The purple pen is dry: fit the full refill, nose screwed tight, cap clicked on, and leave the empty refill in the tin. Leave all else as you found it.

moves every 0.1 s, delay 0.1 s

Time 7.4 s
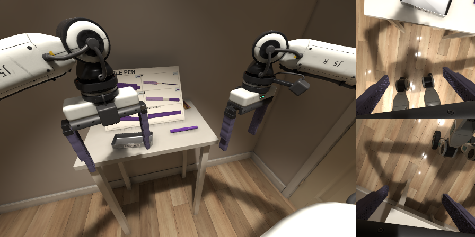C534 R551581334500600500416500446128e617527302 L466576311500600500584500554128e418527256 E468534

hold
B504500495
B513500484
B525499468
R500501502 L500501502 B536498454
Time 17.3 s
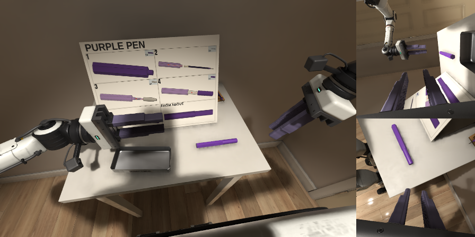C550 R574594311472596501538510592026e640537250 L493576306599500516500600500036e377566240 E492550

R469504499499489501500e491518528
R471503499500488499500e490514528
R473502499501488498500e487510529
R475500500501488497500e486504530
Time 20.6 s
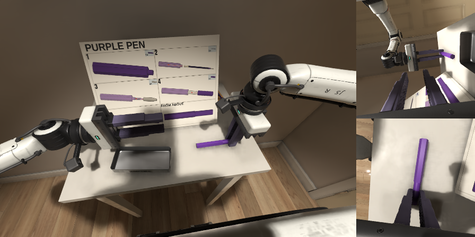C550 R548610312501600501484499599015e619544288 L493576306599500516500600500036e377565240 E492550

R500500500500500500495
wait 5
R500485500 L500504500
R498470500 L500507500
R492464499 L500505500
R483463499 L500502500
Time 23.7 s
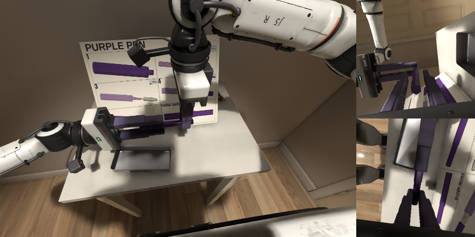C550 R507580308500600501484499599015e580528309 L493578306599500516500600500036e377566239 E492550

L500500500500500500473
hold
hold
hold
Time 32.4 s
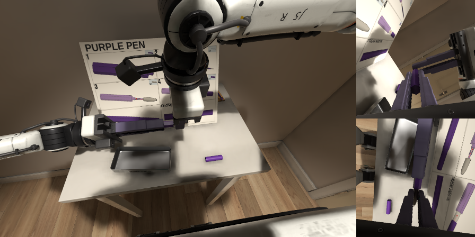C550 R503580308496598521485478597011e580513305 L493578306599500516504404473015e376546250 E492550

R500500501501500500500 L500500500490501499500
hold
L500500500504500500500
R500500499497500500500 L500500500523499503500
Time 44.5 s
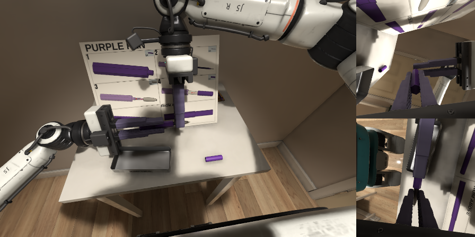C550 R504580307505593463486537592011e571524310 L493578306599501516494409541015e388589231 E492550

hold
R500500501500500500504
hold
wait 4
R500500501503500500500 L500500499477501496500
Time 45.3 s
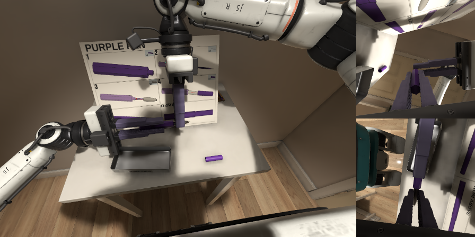C550 R504580307505593463486538592011e571524310 L493578306599501516494409541015e388589231 E492550

R501500501505500501500 L500500499454500493500e489485505
R501500501506501501500 L500499499447500492500
R500500501506501501500 L500499499446501492500
R500500501506500501500 L500500499445501492500
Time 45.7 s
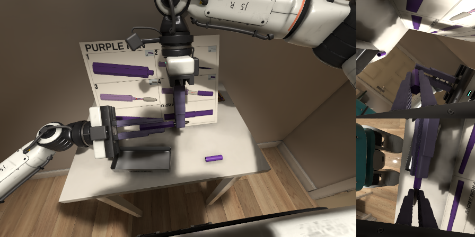C550 R504580307505595468486532594011e573523309 L493578306599500516487444582015e385584232 E492550

R500500502506500501500 L500499499446500492500
R500500501506500501500 L500499499446500492500
R500500501507501501500 L500499499446501492500e491482508
R500500502507501501500e506492497 L500500499446500492500
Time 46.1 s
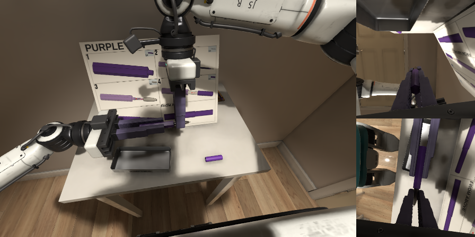C550 R504580307504597477485524596011e575521309 L493578306599500516484524596015e381577235 E492550

R501500502506500501500 L500499499445500493500
R501500502506501501500 L500499499445501492500
R501500502506501501500 L500500499446500492500
R500501502506501501500 L499500499446500492500
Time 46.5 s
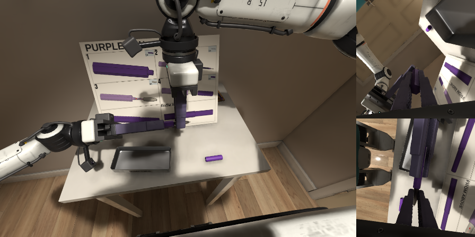C550 R504580307502599486485514598011e577519308 L493578306599500516493588546015e378570238 E492550

R500500502506501501500 L499499499446500492500
R501500502506501501500 L500499499446501492500
R501500502506501501500 L500499499446501492500
R501500502506501501500 L500499499446500492500
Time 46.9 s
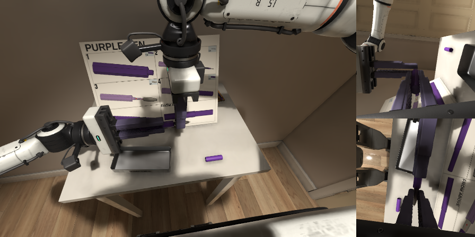C550 R504580307500600494484506599011e578517307 L493578306599500516505594467015e377564240 E492550

R501500502507501501500 L499499499446500493500
R501500501507501501500 L499499499446501492500e498483508
R501500502506501500500 L500500499446500492500
R502501502506501500500 L500500499445500492500
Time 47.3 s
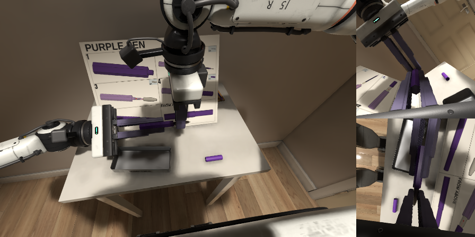C550 R504580308498600504485496599011e580516306 L493578306599500516515538409015e376558243 E492550

R501501501506500501500 L499499499445501492500
R502500502506501500500 L499499499446501492500
R502500502506501500500 L499499499446500492500
R502501502506500500500 L499500499446500492500
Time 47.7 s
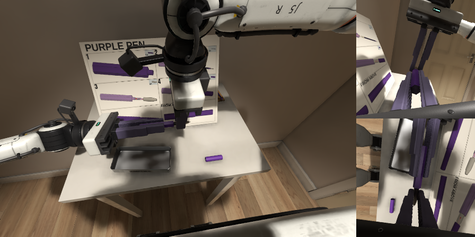C550 R504580308497599512485488598011e580514306 L493578306599500516514457411015e375552246 E492550

R502500502506500501500 L499499499446501492500
R502500501506501501500 L499499499446501492500
R502500501506501500500 L499500499450501493500e503484509
R503500502 L499500500469501495500
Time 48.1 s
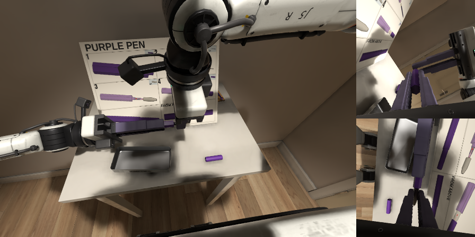C550 R504580308496598521485479597011e581513305 L493578306599500516505404472015e376547249 E492550

R503500502 L500500500489500498500
R502501501
hold
hold
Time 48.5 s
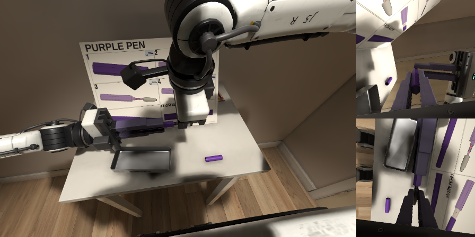C550 R505580308496597523486476596011e582513305 L493579306599500516500400500015e376544250 E492550

hold
R513500502
R527500504
R533500504
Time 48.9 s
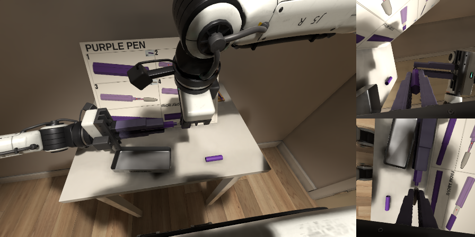C550 R509580309496597524486476596011e584513304 L493578306599500516500400500015e376544250 E492550

R532504504
R529522504494500498500e528513491
R526541503488500497500
R523551502485500498500
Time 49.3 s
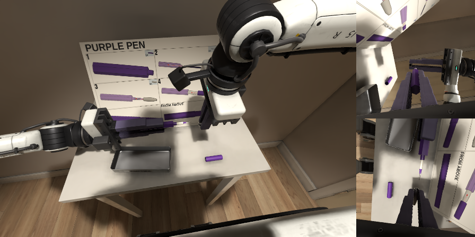C550 R523586311497598518485482597011e599517300 L493578306599500516500400500015e376544250 E492550

R520552502486500498500
R513544501491500498500
R505533501
R501519500500500500500
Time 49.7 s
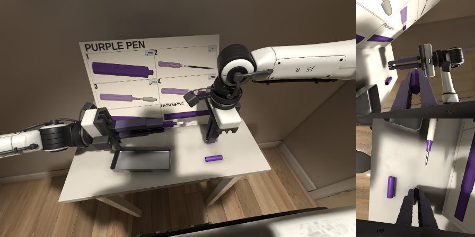C550 R530607312500600500485500599011e603530300 L493578306599500516500400500015e376544250 E492550

R500507500500500501510
R500502500500500500507
hold
hold
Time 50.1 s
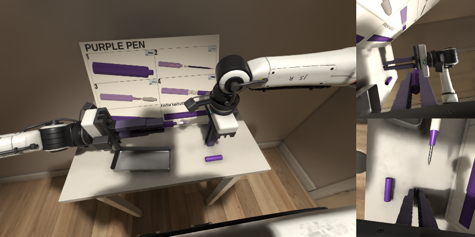C550 R530611312500600500485500599011e603532300 L493578306599500516500400500015e376544250 E492550

hold
hold
hold
hold
R499480500
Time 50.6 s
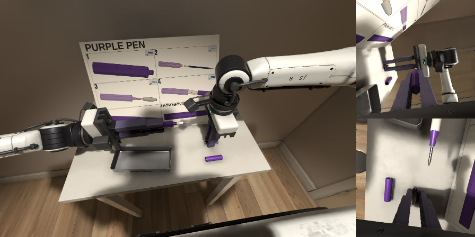C550 R530611312500600500485500599018e603532300 L493578306599500516500400500015e376544250 E492550

R496459499e500479498
R488448498e492473501
R479447497e482472505
R471453496
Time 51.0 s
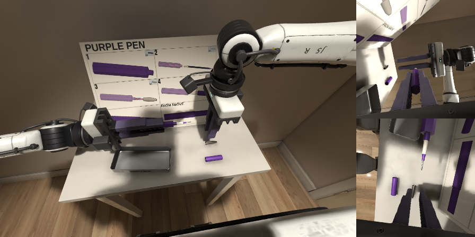C550 R526593311500600501485499599018e602525300 L493578306599500516500400500015e376544250 E492550

R468462495
R480479496
R494494499
R500500500500500501500
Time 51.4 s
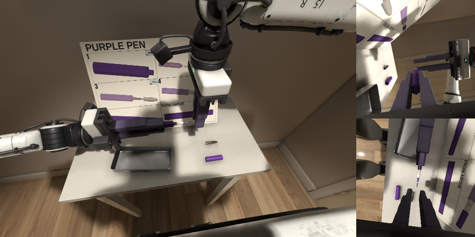C550 R516579309501600500485500599018e591516303 L493578306599500516500400500015e376544250 E492550

hold
R498500500
R490500499
R481500498
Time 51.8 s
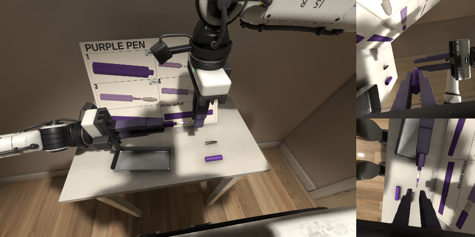C550 R515579309500600500485500599018e590516303 L493578306599500516500400500015e376544250 E492550

R477500497500499501500
R479500497
R486500498
R493500499
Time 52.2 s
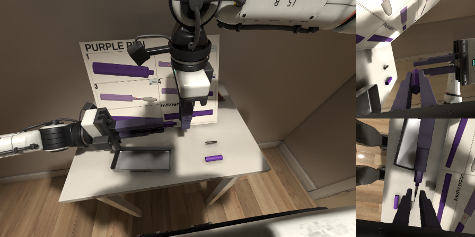C550 R506579308499600500484500599018e582515305 L493578306599500516500400500015e376544250 E492550

hold
hold
R500500500500500500488
hold
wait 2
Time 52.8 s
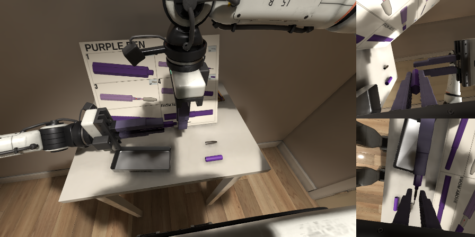C550 R505579308499600500484500599011e581515306 L493578306599500516500400500015e376544250 E492550

hold
hold
R519500503 L481499497
R533502504 L462499495
R515509495500502500500 L456499493
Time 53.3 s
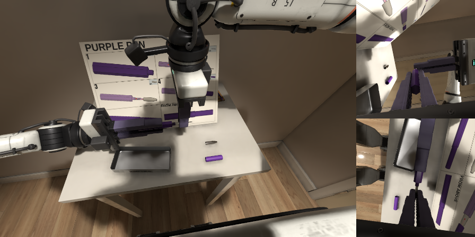C550 R508579308499600500484500599005e584516305 L490578305599500516500400500015e375543248 E492550

R486517486500505500500e486499504 L455500494
R462522480500506499500 L454501495
R450523477499505499500 L458500495
R446524476500506500500 L475500496
